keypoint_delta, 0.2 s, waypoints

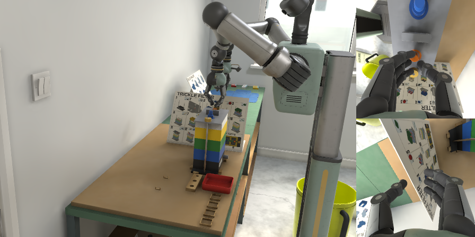R 265 410 1945, 0 100 0, -54 0 -84, 37, tips 0 -28 145, 23 26 146, 0 26 146, -23 25 146. L 191 421 1664, 0 100 0, -96 0 27, 11, tips 0 12 145, 23 -10 147, 0 -17 151, -23 -10 147. Base. Camera 739, 1 29 96, 100 -4 0

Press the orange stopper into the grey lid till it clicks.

R501500500497500496502500503t500500500i500500500m500501500r500500499 L501496500505499498493499501t500499500i500500500m500506496r500500500 B500500500
